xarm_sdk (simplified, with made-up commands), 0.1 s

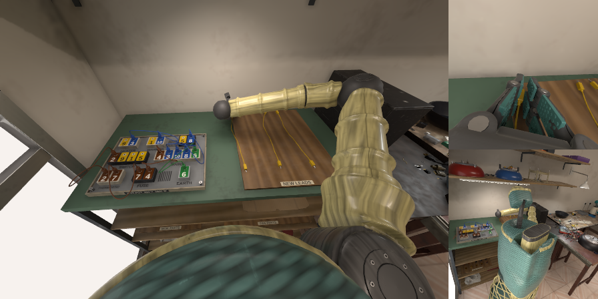R 822 -381 49, 64 -58 -50, -67 -74 0, 11. Base. Head -22 46. Camera 125 -32 524, 64 -26 -72, -38 -93 0
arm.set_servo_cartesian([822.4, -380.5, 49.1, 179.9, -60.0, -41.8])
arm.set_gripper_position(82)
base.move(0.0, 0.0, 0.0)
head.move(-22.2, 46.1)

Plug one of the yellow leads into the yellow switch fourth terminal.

arm.set_servo_cartesian([819.0, -374.2, 94.6, 180.3, -60.5, -41.6])
arm.set_gripper_position(0)
head.move(-22.0, 46.1)
